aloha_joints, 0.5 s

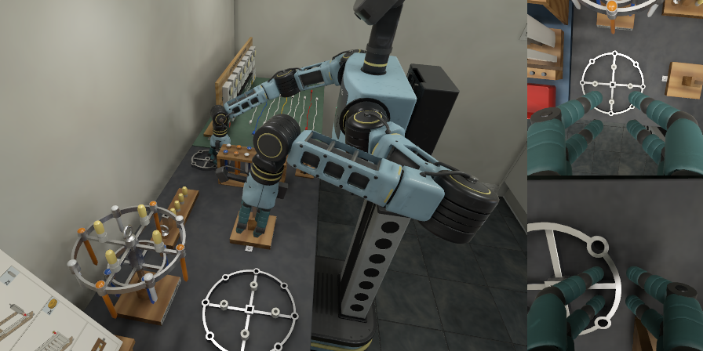R joints 63 25 -89 50 -103 67 27, 564 -222 19, 0 0 -100, -100 0 0, 23, tips 19 -20 131, 19 20 131, -19 20 131, -19 -20 131. L joints 79 120 -64 133 -79 88 -69, 304 437 350, 20 2 -98, 9 -100 0, 27, tips 19 22 131, 19 -21 131, -19 -22 131, -19 21 131. Torso joints 752. Base. Camera 215 909 854, 11 -78 -61, -98 -17 4
[1.380, 2.086, -1.111, 2.320, -1.372, 1.528, -1.208, 0.24, 0.019, 0.022, 0.131, 0.019, -0.021, 0.131, -0.019, -0.022, 0.131, -0.019, 0.021, 0.131, 1.108, 0.433, -1.551, 0.871, -1.793, 1.169, 0.480, 0.21, 0.019, -0.020, 0.131, 0.019, 0.020, 0.131, -0.019, 0.020, 0.131, -0.019, -0.020, 0.131, 0.752, 0.000, 0.000, 0.000]

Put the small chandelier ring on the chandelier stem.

[1.379, 2.083, -1.110, 2.318, -1.372, 1.529, -1.207, 0.24, 0.019, 0.022, 0.131, 0.019, -0.022, 0.131, -0.019, -0.022, 0.131, -0.019, 0.022, 0.131, 1.099, 0.418, -1.552, 0.842, -1.794, 1.155, 0.467, 0.12, 0.019, -0.015, 0.131, 0.019, 0.015, 0.131, -0.019, 0.015, 0.131, -0.019, -0.015, 0.131, 0.752, 0.000, 0.000, 0.000]
